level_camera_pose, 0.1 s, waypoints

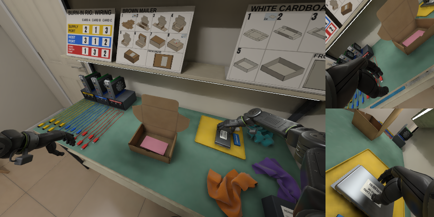R 407 582 439, 0 100 0, -91 0 42, 38, tips 13 21 104, 18 71 105, 4 73 105, -10 80 102, -22 74 92. L -388 407 230, 0 100 0, -29 0 -96, 31, tips 12 -18 104, 18 -61 105, 4 -61 106, -11 -61 102, -23 -62 91. Base. Head -8 40. Camera 629, 0 65 76, 100 0 0
R602645360500600500409500542038t500500500i500500500m500500500r500500500l500500500 L403602307500600500471500404031t500500500i500500500m500500500r500500500l500500500 B500500500 E500500

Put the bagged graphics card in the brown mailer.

R602645360500600499410500543033t500502500i500495500m500495500r500496500l499496500 L403602307500600500471500404030t500501500i501500500r500501500
